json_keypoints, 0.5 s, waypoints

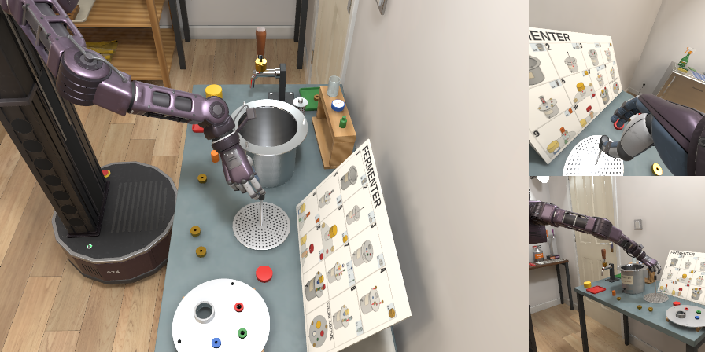R 561 -481 929, 42 4 -91, 11 -99 0, 31, tips 12 18 105, 20 61 105, 5 62 105, -8 34 56, -18 33 50. Base. Camera 522 -1124 1722, 5 64 -76, 100 -8 1
{"arm": {"points": [510.3, -486.1, 1038.0, 558.0, -455.3, 929.2, 563.7, -506.2, 929.4], "thumb": [12.2, 17.7, 104.5], "index": [20.1, 61.3, 105.3], "middle": [5.2, 61.6, 105.4], "ring": [-8.5, 33.9, 55.5], "little": [-17.5, 32.9, 50.4]}, "base": [0.0, 0.0, 0.000]}

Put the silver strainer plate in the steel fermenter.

{"arm": {"points": [519.2, -485.1, 994.1, 566.9, -454.1, 885.3, 572.7, -505.3, 885.5], "thumb": [12.2, 17.5, 104.6], "index": [20.2, 61.5, 105.3], "middle": [5.2, 61.9, 105.5], "little": [-18.1, 33.3, 49.7]}}
